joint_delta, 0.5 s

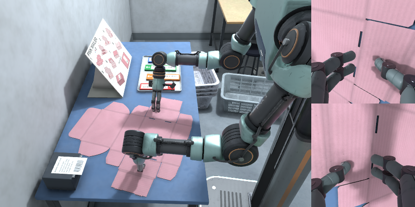R joints 12 2 76 29 -88 -91, 485 -150 39, 0 45 -89, 1 89 45, 32, tips 0 -29 147, 12 20 147, -12 20 147. L joints 13 3 76 30 -89 -92, 485 156 41, 0 -45 -89, 0 89 -45, 30, tips 0 28 147, 12 -20 146, -12 -20 146. Torso joints 827. Base. Camera 312 783 877, 14 -75 -65, -99 -17 -2

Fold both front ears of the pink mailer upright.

R501499501500498501493t500507499i500500501m500500501 L502500498500499500494t500495498i500499500m500499500 B500500500
